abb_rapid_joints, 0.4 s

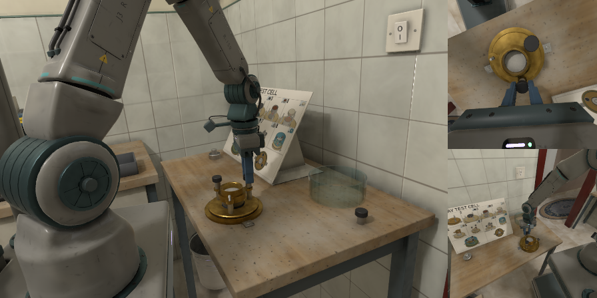R joints -46 26 -4 120 4 34 42, 375 291 82, 0 0 -100, 4 100 0, 24. Torso joints 548. Base. Camera 225 -374 372, 13 95 -30, 98 -17 -9
MoveAbsJ [-46.3,26.0,-4.4,119.8,3.6,34.4,41.8], vmax, fine, tool0;
g_MoveTo 23.9;
Set_torso [548.0];
Set_base [0.0,0.0,0.0];

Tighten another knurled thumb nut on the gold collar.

MoveAbsJ [-58.1,27.0,-18.4,119.8,13.6,35.4,87.4], vmax, fine, tool0;
g_MoveTo 16.0;
